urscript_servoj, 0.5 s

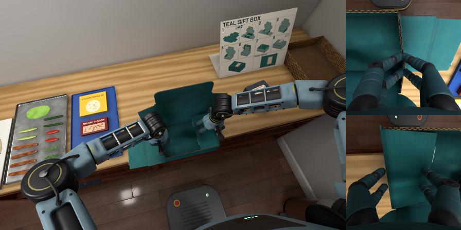R joints 99 29 -126 101 -86 53 158, 439 -103 947, 0 7 -100, 1 100 7, 68, tips 19 -42 131, 19 42 131, -19 42 131, -19 -42 131. L joints 82 38 -106 103 -104 70 158, 442 127 943, 4 0 -100, 1 100 0, 0, tips 18 2 130, 19 -7 132, -19 -4 129, -19 5 129. Torso joints 818. Base. Camera 215 104 1681, 41 -8 -91, -23 -97 -2
servoj([1.7300, 0.5000, -2.2052, 1.7609, -1.4957, 0.9325, 2.7650]) # right
rq_move(100) # right
set_thumb([0.019, -0.042, 0.131]) # right
set_index([0.019, 0.042, 0.131]) # right
set_middle([-0.019, 0.042, 0.131]) # right
set_ring([-0.019, -0.042, 0.131]) # right
servoj([1.4281, 0.6563, -1.8461, 1.7899, -1.8081, 1.2294, 2.7516]) # left
rq_move(255) # left
set_thumb([0.018, 0.002, 0.130]) # left
set_index([0.019, -0.007, 0.132]) # left
set_middle([-0.019, -0.004, 0.129]) # left
set_ring([-0.019, 0.005, 0.129]) # left
set_torso([0.818])
set_base([0.000, 0.000, 0.0000])

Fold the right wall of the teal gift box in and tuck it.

servoj([1.6807, 0.4899, -2.2250, 1.7192, -1.5223, 0.8977, 2.7513]) # right
rq_move(118) # right
set_thumb([0.019, -0.037, 0.131]) # right
set_index([0.019, 0.039, 0.132]) # right
set_middle([-0.019, 0.037, 0.131]) # right
set_ring([-0.019, -0.037, 0.131]) # right
servoj([1.4142, 0.6436, -1.8508, 1.7595, -1.8064, 1.2182, 2.7365]) # left
set_thumb([0.019, -0.003, 0.128]) # left
set_index([0.019, 0.003, 0.127]) # left
set_middle([-0.019, 0.002, 0.127]) # left
set_ring([-0.019, -0.002, 0.127]) # left
set_torso([0.817])
